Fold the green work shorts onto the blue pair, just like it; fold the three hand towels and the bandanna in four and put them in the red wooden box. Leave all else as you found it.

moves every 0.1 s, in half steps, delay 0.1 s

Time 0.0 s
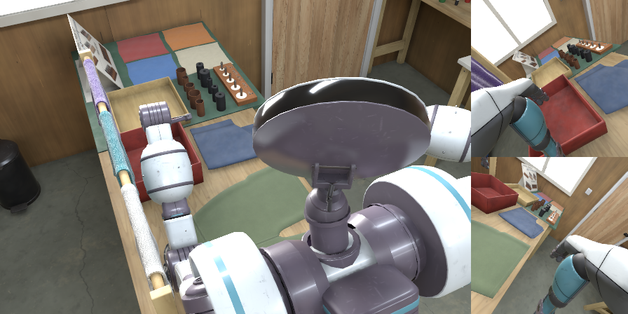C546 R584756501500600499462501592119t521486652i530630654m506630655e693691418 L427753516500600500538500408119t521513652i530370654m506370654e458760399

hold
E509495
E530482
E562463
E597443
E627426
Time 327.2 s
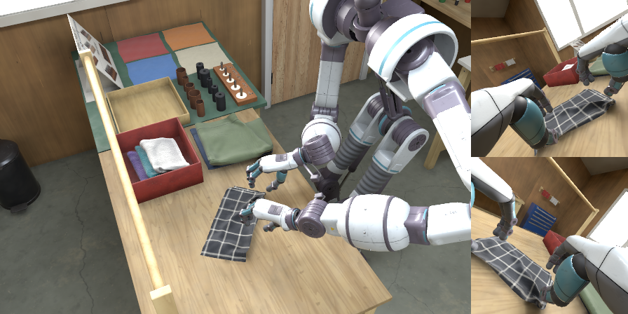C546 R514786494463593502408463510043t521526653i530589655m506589654e585791593 L508784451470593521588535467042t521473654i529411654m506411655e639694387

L495502479494490499500e510508503
L493500478494490499500e510508503
L493500478495490502500e510508503
L493496478494492504500e510504503
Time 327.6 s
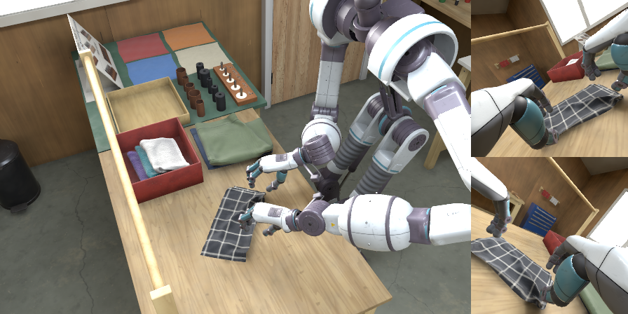C546 R514786494463593502408463510043t521526653i530589655m506589654e585791593 L507784446470594515590534471042t521473654i529411654m506411655e641695387

L494496481495492504500e508504502
L493496483496492503500
L494498486496492503500
L493494487496494503500
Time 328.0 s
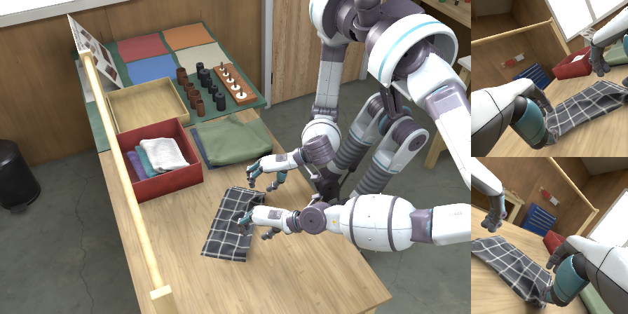C546 R514786494463593502408463510043t521526653i530589655m506589654e585791593 L506784443467594512591535475042t521473654i529411654m506411655e642696387

L496496491499496502500
L496498494499496502500
L498498495
hold
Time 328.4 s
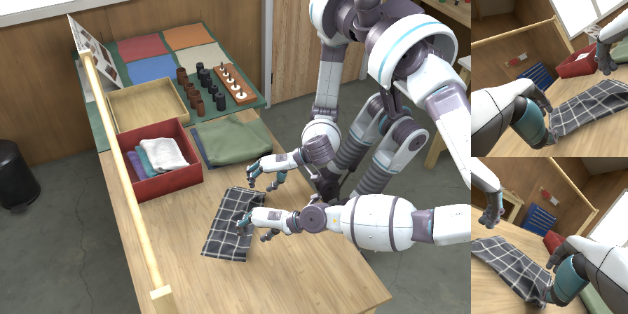C546 R514786494463593502408463510043t521526653i530589655m506589654e585791593 L505783441465593509591536478042t521473654i529411654m506411655e643697388

hold
hold
R489498499499492497500t500498500i500502500m500502500 L503500504501494498500t500501500i500498500m500498500
R477494497500484496500e473498518 L507498508502488496500t500502500
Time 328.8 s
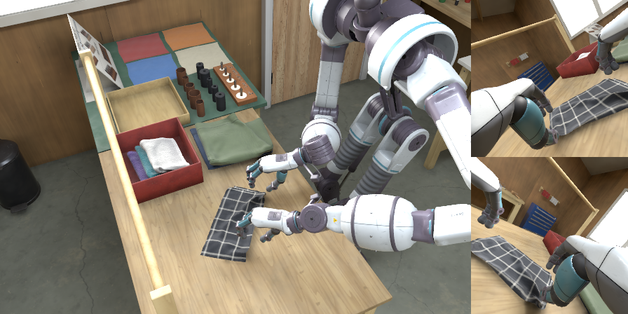C546 R514786494463593502407463509043t521526653i530590655m506590654e584791594 L505783440466594508591535479043t521473654i529411654m506410655e644697388

R465492498501476494500e457498527 L511498514503482495500
R459490497499472493500e450496533 L512496515501476494500
R454492497499468493500 L513500518501474494500
R455490495499468493500 L511496517501474494500e496514503
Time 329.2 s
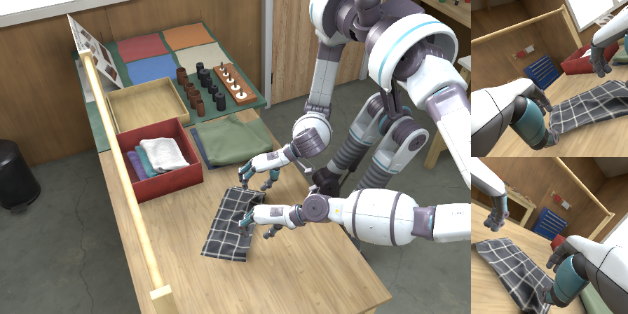C546 R506784493468595496406468491046t521525653i530591655m506591654e575790599 L508782443468595505595532494046t521475654i530409654m506409655e645700389

R458494494500468491500 L511498519504474493500
R459496492498466490500e422486543 L509496518504474493500
R459492492497466492500e398476553 L508498520502474492500
R460496495500466491500e405472550 L505500521502474492500
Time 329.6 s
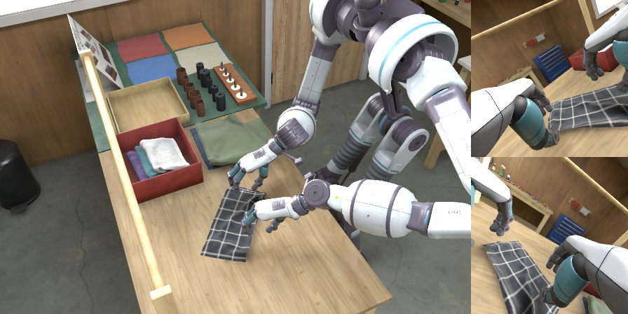C546 R499783491474596490408473472046t521525653i530591655m506591654e565789604 L510782446472596502595528510046t521475654i530409654m506409655e644703389

R463498492500466491500 L502502521502474492500
R466498492498466490500e458484525 L502500519502474492500
R469500491498468490500e462486521 L502500519502474492500
R469500491498468490500 L499500520502474492500
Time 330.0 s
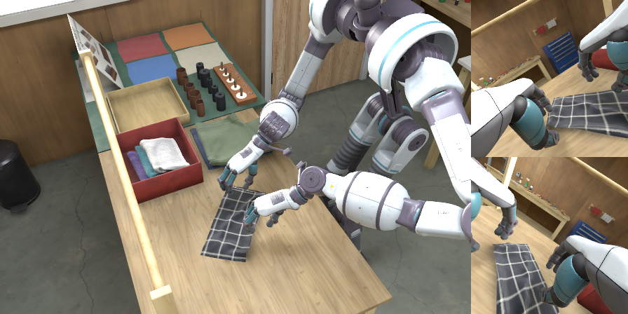C546 R492783489484598485417479449046t521525653i530591655m506591654e548784612 L510782451477597499593522530046t521475654i530409654m506409655e639712392

R469498491500468491500 L495500518504474493500
R471500490502466492500 L494502521505474494500
R473502486504466493500 L492502520505474496500
R477504484504466493500 L493504523505474496500
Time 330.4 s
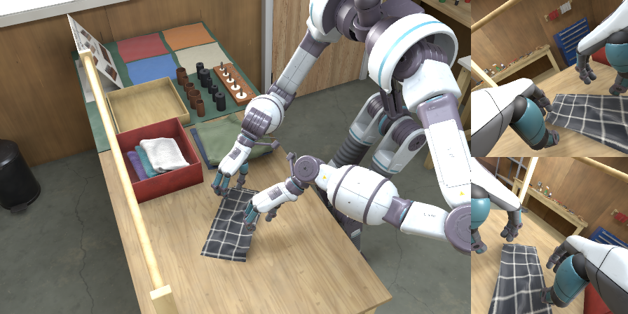C546 R487783486493599485430484431046t521525653i530591655m506591654e536778616 L509782455481598499586517548046t521475654i530409654m506409655e633722395

R477508484504468493500 L490508524505474496500
R478510482502468492500 L491510527505474496500
R479510480502466492500 L489512526505474496500e453554530
R481512481504466493500 L490512529505474496500e452552532
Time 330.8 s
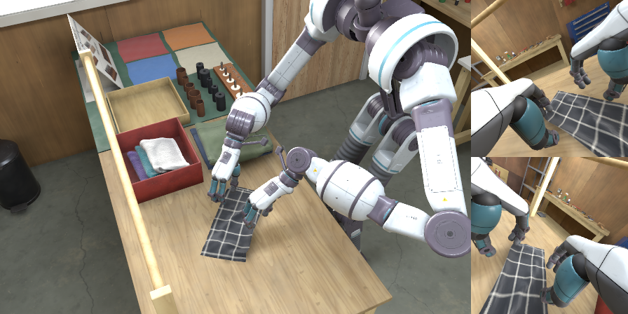C546 R483785483501599487447489416046t521525653i530591655m506591654e525773616 L508784459484599500576512563046t521475654i530409654m506409655e625733401

R483514480504466493500 L488514528506474496500
R488516480504468493500 L489514526506474496500
R489518481504468493500 L490516524505472494500
R489520483504468493500 L491520522505472496500
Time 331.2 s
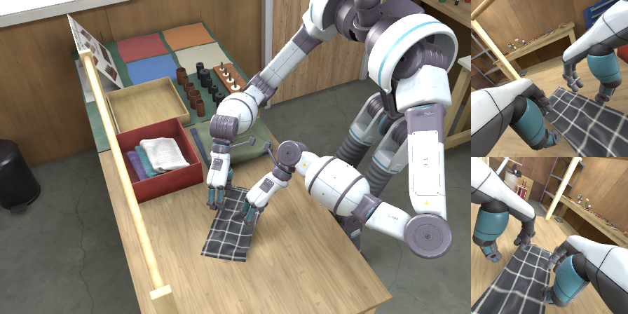C546 R480788479508599491467494406046t521525653i530591655m506591654e516767613 L506787465487599502563507577046t521475654i530409654m506409655e616743408

R489524486503470495500 L490524520504474497500
R493530487502472496500 L492530516504478497500
R497528489504478497500 L494528515504482497500e482528527
R497522492503484499500 L497522510503486499500
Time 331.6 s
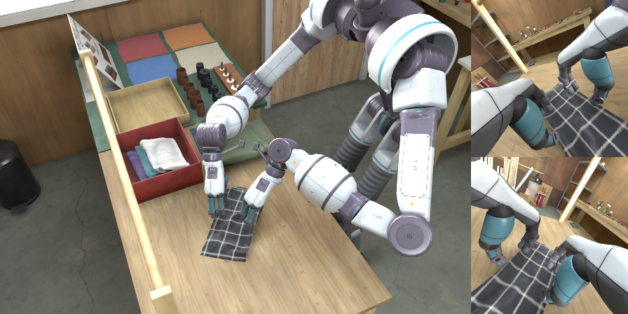C546 R479793477511599495484496401046t521525653i530591655m506591654e512764610 L504792468488599503551503586046t521475654i530409654m506409655e612750414

L497512505
hold
hold
hold
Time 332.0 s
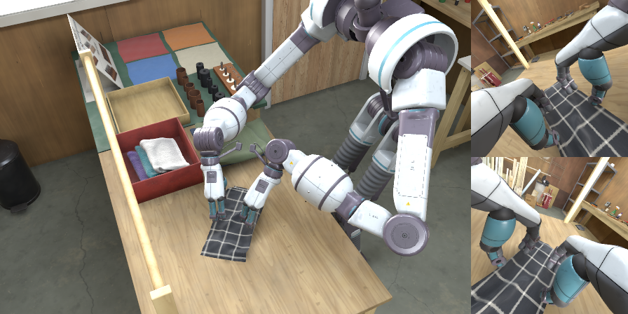C546 R479795476512599496489497401046t521525653i530591655m506591654e510762609 L504794469488599503547503588046t521475654i530409654m506409655e610753417

hold
R500510500501500498500 L501508498
R500518500 L501516498
R500528500 L501526498
R500530500 L500528500502498501500
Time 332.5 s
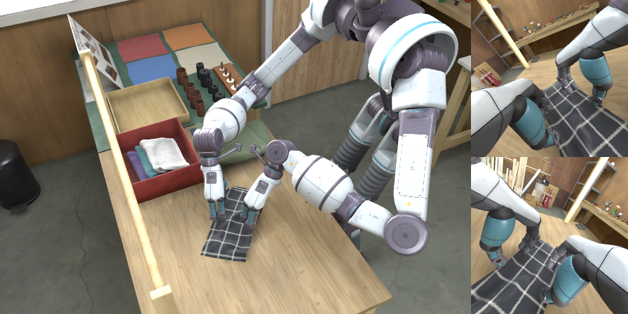C546 R479797476513599496489498401046t521525653i530591655m506591654e511763608 L504796469488599503547503588046t521475654i530409654m506409655e611753417

R501528503 L500526500
R499518502 L500520500
R500508500
hold
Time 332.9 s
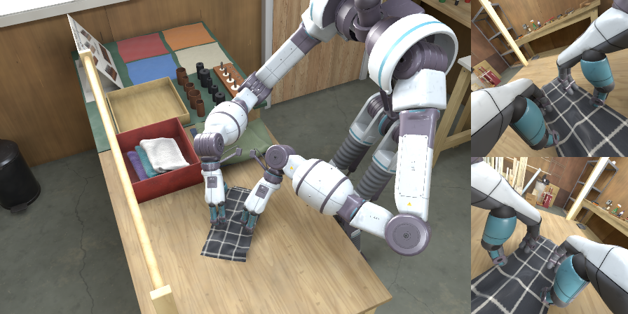C546 R479802477513599496489498401046t521525653i530591655m506591654e512764609 L504801469488599504547502588046t521475654i530409654m506409655e613755418

hold
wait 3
R500502500 L500502500
R500506500 L500504500
R500508500 L500506500
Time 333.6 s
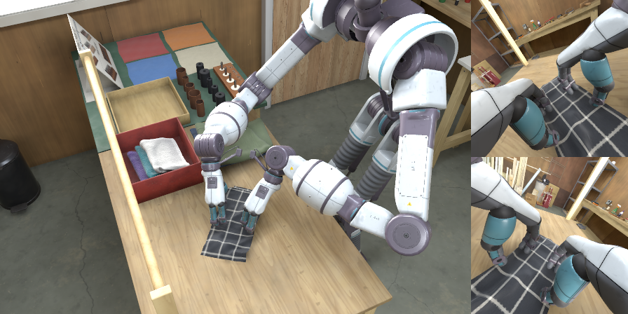C546 R479802477513599496489498401046t521525653i530591655m506591654e513764609 L504801469488599504547502588046t521475654i530409654m506409655e613755418

R500508500 L497508501
R500506500 L497508501
R503508499 L500506500
R503508499 L500506500
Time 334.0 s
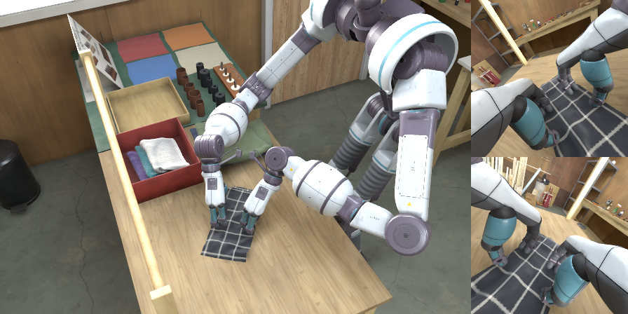C546 R479804477513599496489498401046t521525653i530591655m506591654e513765609 L504803469488599504547502588046t521475654i530409654m506409655e613755419

R503508499 L500506500
R500508500 L498508499
L498508499
R500508500 Lm500499500
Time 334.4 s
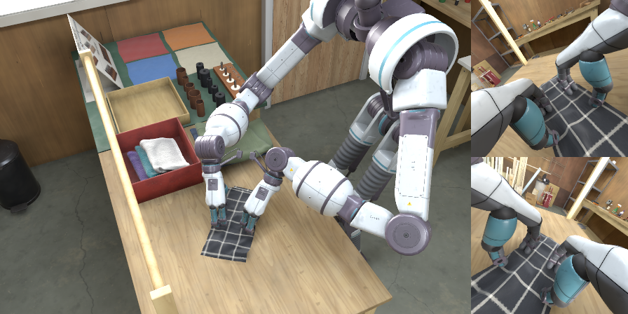C546 R479804476512599497489498401046t521525653i530591655m506591654e513765608 L504803469488599504547503588046t521475654i530409654m506409654e613755419

Rt501500500
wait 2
Rt501503500i500497500m500497500 Lt500496500i500503500m500502501
Rt501505500i500495500m500496500 Lt500494500i500504500m500504501
Ri500495500m500496500 L500506500i500504500
Rt500504500i500495500m500496500 L500506500t500495500i500504500m500505500
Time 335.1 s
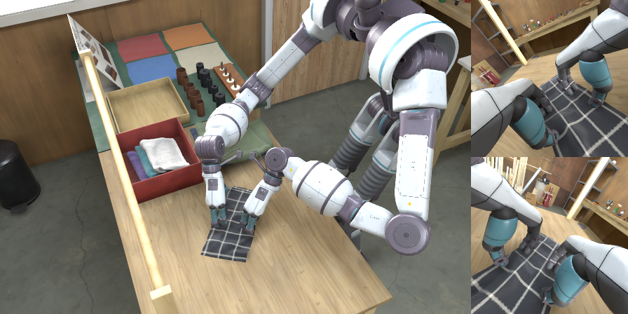C546 R479804476512599497489498401041t521527653i530587655m506588654e513765608 L503803469488599504547503588039t521472653i529412654m506412654e613755419

R500506500t500504500i500495500m500496500 Lt500495500i500504500m500505500
Rt500504500i500495500m500496500 Lt500495500i500504500m500505500
Rt500504500i500495500m500496500 Lt500495500i500504500m500504500
Rt500505500i500495500m500496500 Lt500495499i500504500m500504500
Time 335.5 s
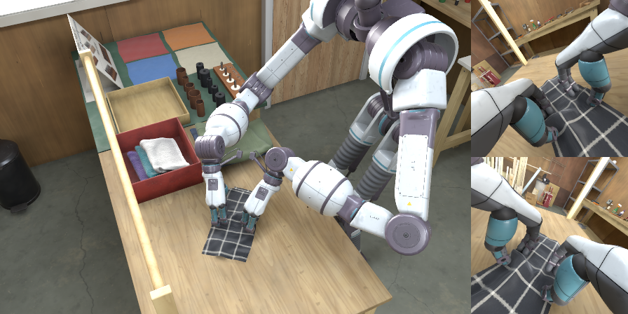C546 R479804476512599497489498401033t521530653i530581655m506584654e513765608 L503803469488599504547502588029t521467654i529417654m506417654e613755419

Rt500505500i500495500m500496500 Lt500495499i500505500m500504500
R500508500t500505500i500495500m500496500 Lt500495500i500505500m500504501
Rt500505500i500494500m500496500 Li500505500m500504501
Rt500505500i500494500m500496501 L500506500500500500500t500497500i500505500m500504501
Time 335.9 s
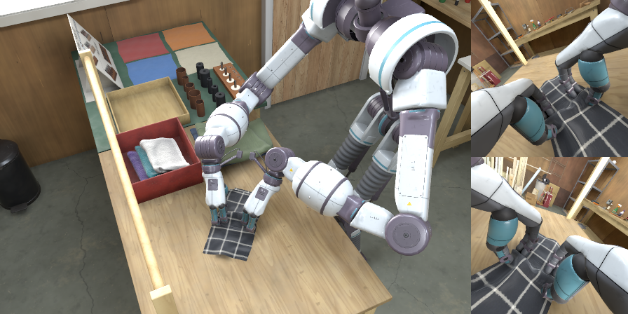C546 R479804476512599497489498401023t522533653i530575655m506579654e513765608 L503803469488599504547503588018t521461653i529423655m506423654e613755419

Rt500506500i500494500m500496501 L500508500t500495500i500505500m500504500
Rt499506500i500494500m500495500 Li500505500m500504500
Rt499506500i500494500m500495500 Lt500495500i500505500m500504501
Rt500506500i500493500m500495500 Lt500494500i500506500m500504501
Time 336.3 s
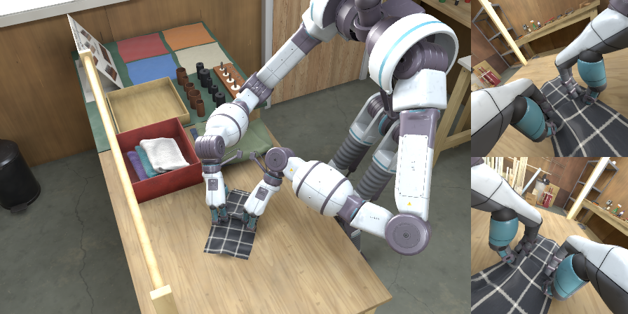C546 R479804476512599496489498401010t522540654i530567655m506573654e513765609 L503803469487599504547503588009t522458654i529429655m506428654e613755419

Rt500506500i500494499m500495500 Lt500494499i500506499m500499500
Rt500506500m500495500 Lt500493499i500507499m500498500
Rm500495500 Lt500494499i500506499
R497508501t500502499m500495500 L501506498t500496499i500503499m500501500
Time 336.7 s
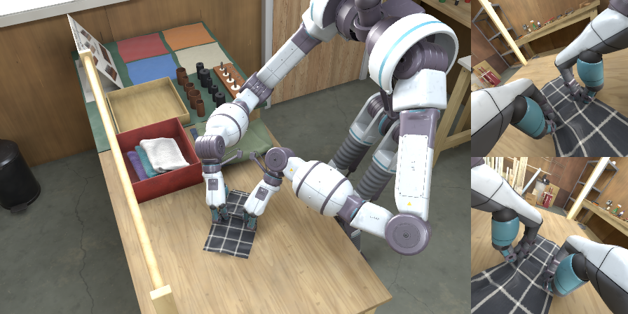C546 R480804476512599496489498401002t522544654i530562655m506569655e513765609 L503803469487599504547503588003t522454654i530433655m506428654e613755419

R497508501t500505498m500499499 Lt501485495i500510496m500505499
Rt501514496i499493497m500497498 Lt502476491i499516493m500508497
Rt502524493i499487495m500495497 L500508500t502473489i499519492m500508497
Rt503532488i499482492m500492496
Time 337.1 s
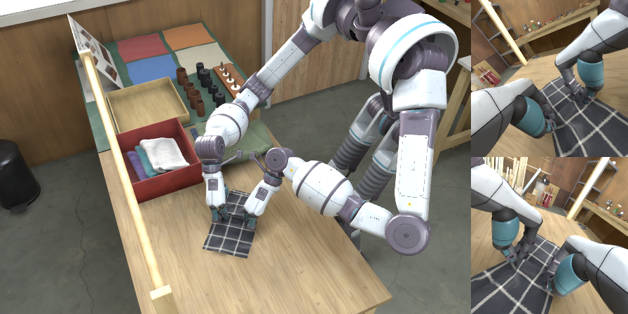C546 R479804476512599496489498401000t522544654i530561654m506566654e513765609 L503803469487599504547503588000t522452653i529434655m506433653e613755419

hold
hold
hold
Lm500503499
R499508502
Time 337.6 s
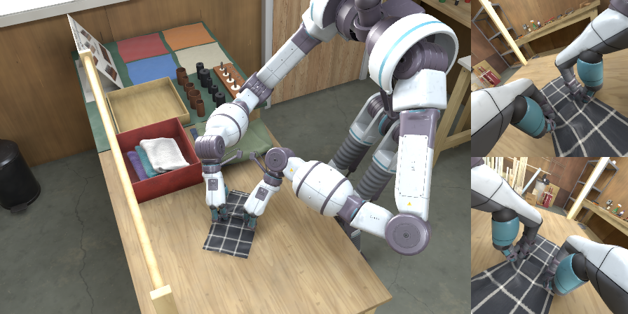C546 R480804476513599496489498401000t521546654i528563655m506564653e513765608 L503803469487599504547503588000t522452653i530434655m506435652e613756419

L501508498
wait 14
R498498499 L503496499
R497484501498498499500 L503482499498502499500
R497466501496498500500 L500466500497502501500
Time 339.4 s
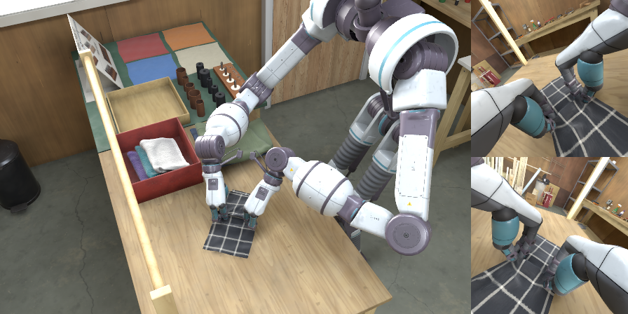C546 R480803476513599496490497401000t521546654i528563655m506564653e513765609 L504802469487599503547503588000t521450653i530433655m506436652e613755419

R496452503495498502500t504529489 L502452501495502502500t503475490i498520492
R498446504493502501500 L503448504495504502500e485486490
R500446504492504503500 L501448503492506503500
R499448506492506503500 L502450501490506502500m501503499
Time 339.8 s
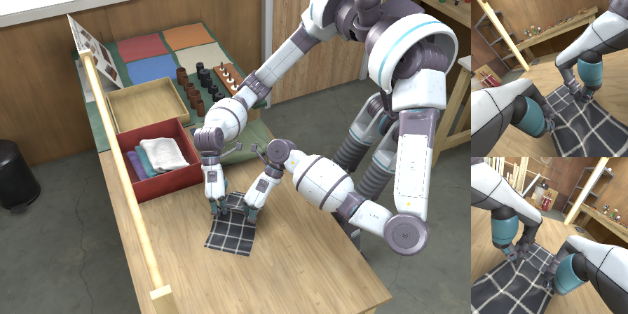C546 R479793477512599491489493401000t521546654i528563655m506564653e512764611 L503792469485599500549507587000t520450653i527433656m506435652e610753417

R498446508491506504500 L501448503490506502500t505475490i502521491
R496446512491506504500 L498448504492506503500
R495448513491506504500 L497448505492506503500m500504498e477486493
R497450514490506502500 L497448505490506502500i494518492e472486493
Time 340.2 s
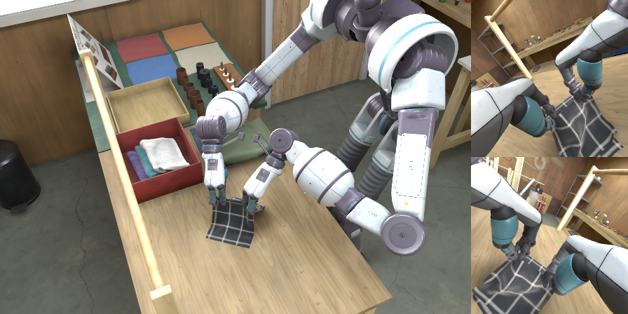C546 R479782478508598485485486402000t521546654i528563655m506564653e512763614 L503781469483598494553514584000t522448652i537436655m506435653e607751416

R499450515490506502500 L496450507489506503500i492517493e473488495
R499452520491508504500 L495452511491508504500e474490498
R494452524491510504500 L494454517492510503500i495519492e473490500
R492456532494510504500 L494456521492510503500t506477491i499521491e470494502
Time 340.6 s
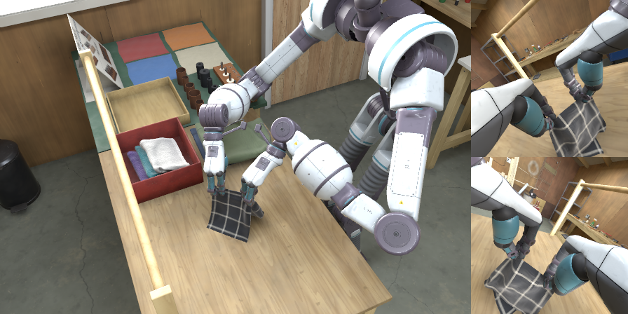C546 R479772481505597478480479404000t521546654i528563655m506564653e513763619 L502771471480597489557520580000t517447652i529434656m505434653e602749415

R490460537494510504500 L491460527494508504500e467496508
R488466541494508504500 L489466530494508504500
R488468541494508504500 L485468533495508502500i491514494m501505498
R488472541495508502500 L487474534495508502500
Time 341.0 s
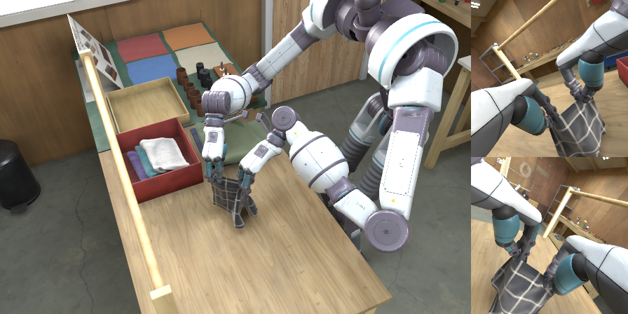C546 R476764489502596473475474407000t521546654i528563655m506564653e514763627 L499763477477596486561525575000t518442651i536438655m506434653e594749417

R490478537496506503500 L489478530495508502500i493516493
R491484531496506503500 L492484525495506502500i497519492
R491488522 L494488517497504501500
R495494513 L497494510i493516493
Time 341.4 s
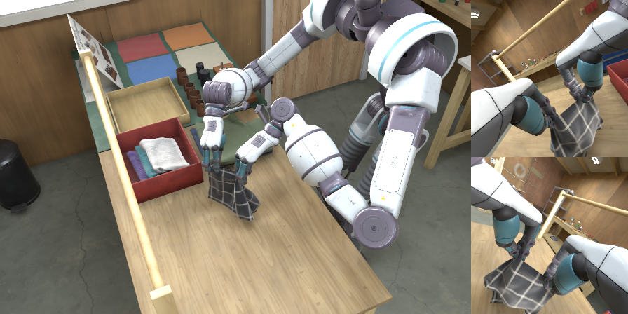C546 R475761494499596471471472408000t521546654i528563655m506563653e515762632 L497760482476596484563528572000t518442651i537439654m506434654e589749419

L498498504t505481492i491514494
Li493516493
Li497519491
Lm501509496
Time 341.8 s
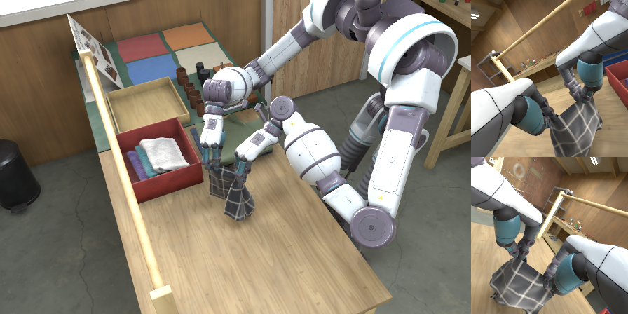C546 R475760495499596471471472408000t521546654i528563655m506563653e516762633 L496759483476596484564528572000t515442650i531436655m506432654e588749420

hold
hold
hold
hold
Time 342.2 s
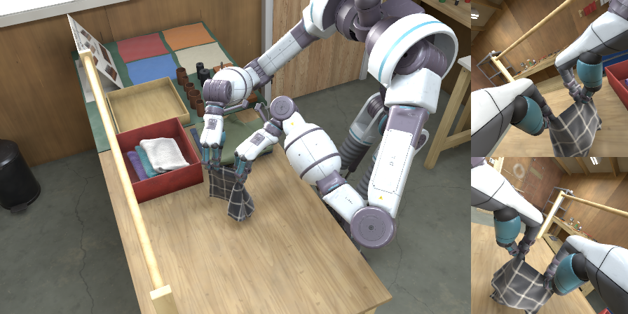C546 R475760495500596471471472408000t521546654i528563655m506563653e516762633 L496759483475596484563528572000t512442650i527435655m505430655e588750420

hold
hold
hold
hold
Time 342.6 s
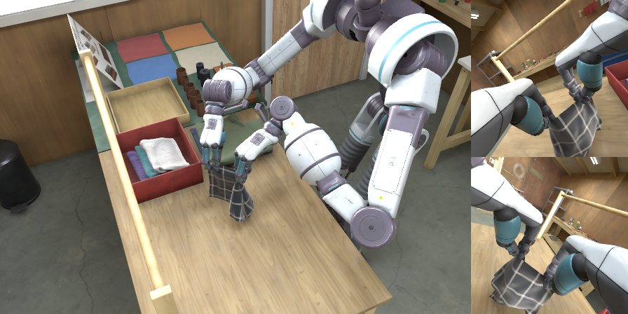C546 R475760495500596471471472408000t521546654i528563655m506563653e516762633 L496759483475596484563528572000t512442650i527435655m505430655e588750420

hold
hold
hold
hold
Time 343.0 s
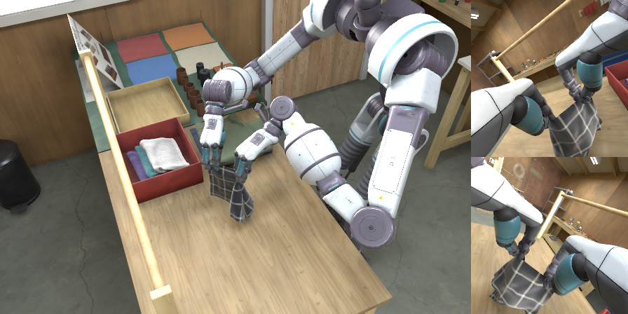C546 R475760495500596471471472408000t521546654i528563655m506563653e516762633 L496759483475596484563528572000t512442650i527435655m505430655e588750420

hold
hold
hold
hold
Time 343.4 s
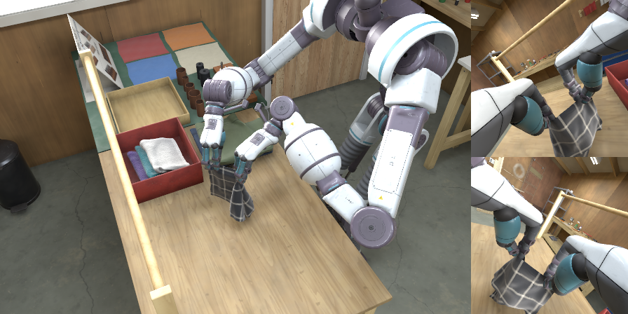C546 R475760495500596471471472408000t521546654i528563655m506563653e516762633 L496759483475596484563528572000t512442650i527435655m505430655e588750420

hold
hold
hold
R494502504498504499500 L499498497496504498500
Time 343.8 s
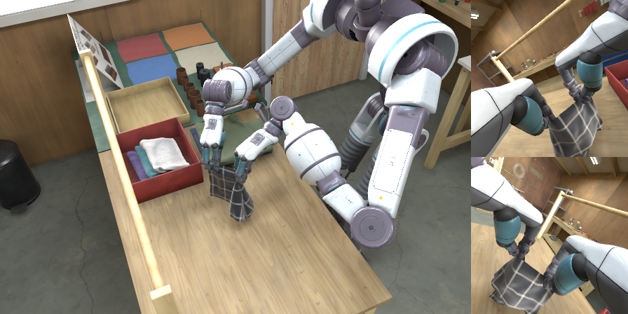C546 R475760495500596471471472408000t521546654i528563655m506563653e516762633 L496759483475596484563528572000t512442650i527435655m505430655e588750420

R493502505496508498500 L497496496496508495500
R494504508494514495500 L494494495494514495500e494478481
R495506511492516494500 L491492495493516492500e493474478
R495508511492518494500 L491490495491518491500
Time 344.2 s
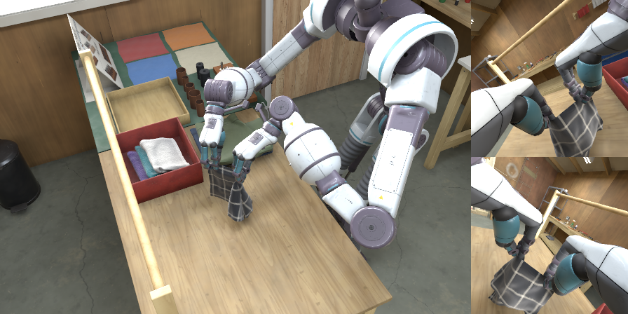C546 R474761496501594467463469412000t521546654i528563655m506563653e519765634 L495758483477596482570529565000t512442650i527435655m505430655e587746418

R493504510492518494500 L489488495491518491500
R495508509493518492500 L489492495493518492500
R494508508493518492500 L488490494493518492500
R495508506492520494500 L486490493493518492500
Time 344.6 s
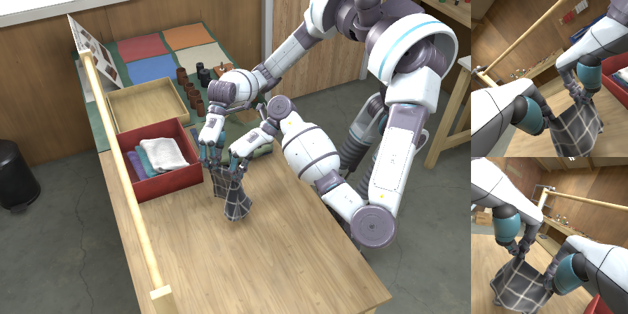C546 R474761497502592461451467419000t521546654i528563655m506563653e526768635 L493756482480596479579528555000t512442650i527435655m505430655e585742415

R496510507492520494500 L486492493491518491500
R497508505492518494500 L486492493491518491500
R497508505492518494500 L484490492493518492500
R497510505494518495500 L484492492493518492500
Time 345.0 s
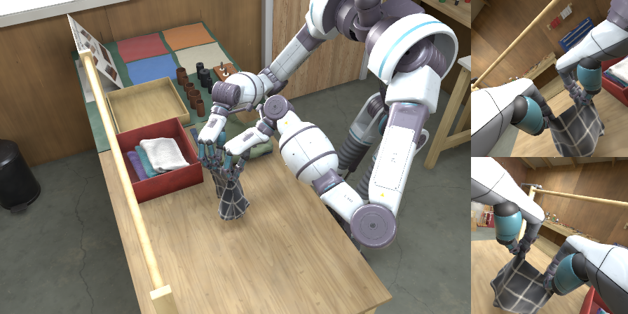C546 R474763498501590456439465428000t521546654i528563655m506563653e533773634 L490754481483596476587526543000t512442650i527435655m505430655e584738412

R496510503494518495500 L484492492492518494500e496470482
R497508501492518494500 L483492494489520495500
R497510501491520495500 L481494493489520495500
R496512500491520495500 L480496490491518495500
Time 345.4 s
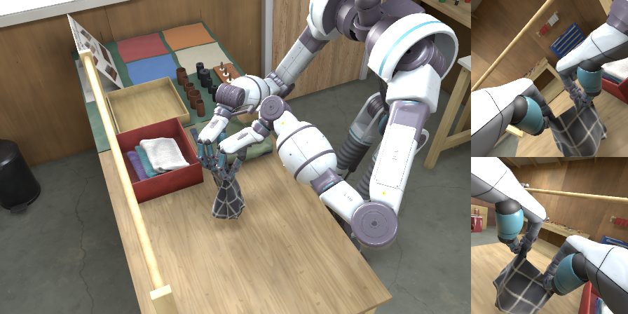C546 R473764498500587452431465437000t521546654i528563655m506563653e539776632 L487753480484595472592525531000t512442650i527435655m505430655e583734410

R493510496491518495500 L480494490491518495500
R491510495491518495500 L479492489491518495500
R491512495491520495500 L478492491491520495500
R492512494491520495500 L476494490491520495500
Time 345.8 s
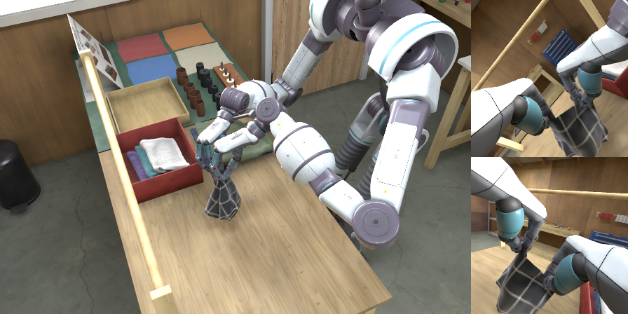C546 R472765497496584445421464451000t521546654i528563655m506563653e550782626 L482752478483593468596523516000t512442650i527436655m505430655e582729407

R491512491492518498500 L476494490491518495500
R490512488492518498500 L474494489491518495500i502520492
R488512489491520495500 L474496489491518495500
R489512490491518495500e536516465 L475494487491518495500
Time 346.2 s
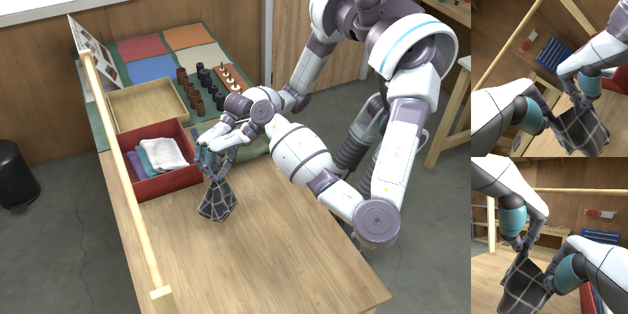C546 R470767494491580441414463463000t521546654i528563655m506563653e558786618 L477751476482592464598520502000t512442650i526436655m505430655e581725405

R492510489493516496500e523510478 L479496489491516495500e495476488
R494510490495512497500e510504489 L482496491493512496500
R495508493496510498500e505500496 L485496494496508498500
Re502500501 L492498498498506499500
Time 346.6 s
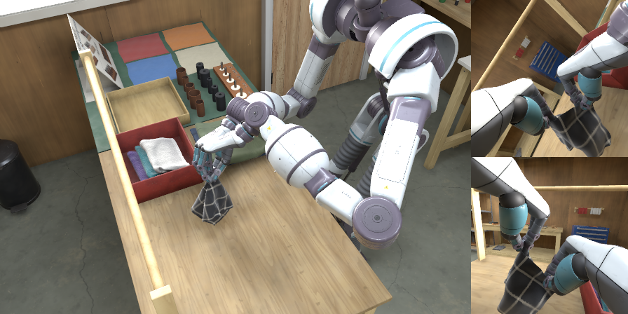C546 R468768492488578438411464473000t521546654i528563655m506563653e561787615 L473751475481590462598517493000t512442650i527436655m506430655e580722404

R498504499
hold
hold
L499498497
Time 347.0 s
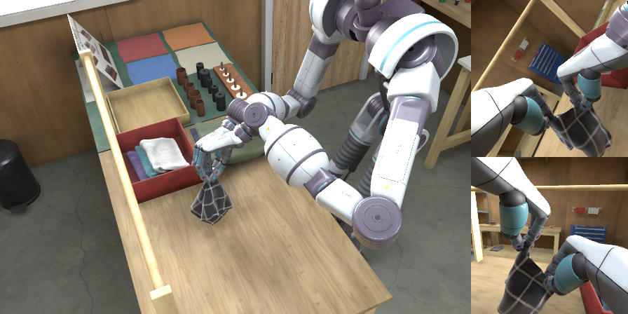C546 R468768492487577438411464474000t521546654i527563655m506563652e561787615 L473751475481590461598517492000t512442650i527436655m506430655e580721404

hold
hold
hold
hold
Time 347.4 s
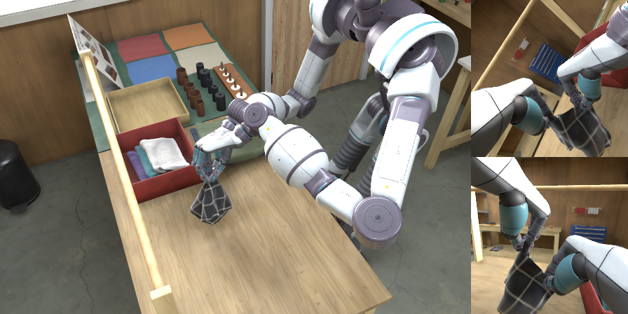C546 R468768492487577438411464474000t521546654i527563655m506563652e561787615 L473751474481590462598517492000t512442650i527436655m506430655e580721404

hold
hold
hold
hold
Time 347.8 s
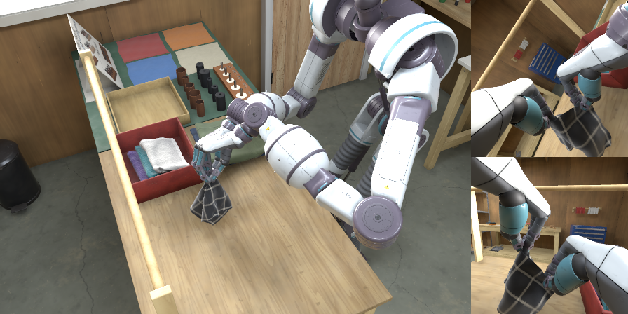C546 R468768492487577438411464474000t521546654i527563655m506563652e561787615 L473751474481590462598517492000t512442650i527436655m506430655e580721404

hold
hold
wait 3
R502512501e499498511 L501506498
R504522502e497498519 L501516498
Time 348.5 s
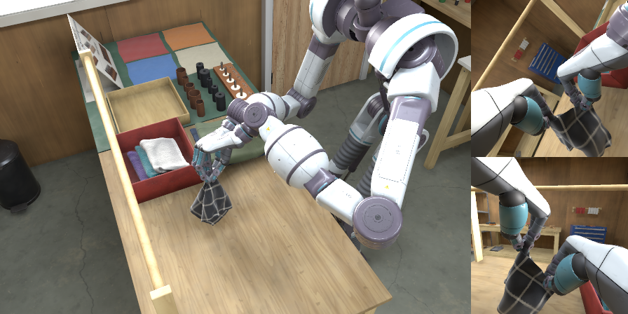C546 R468768492487577438411464474000t521546654i527563655m506563652e561787615 L473751474481590462598517492000t512442650i527436655m506430655e580721404

R505534503503502499500e503500520 L503526499503500499500
R508540502e514502512 L506532501
R513542502504500500500 L512534499503498499500
R517544502506496501500 L514536498504496500500
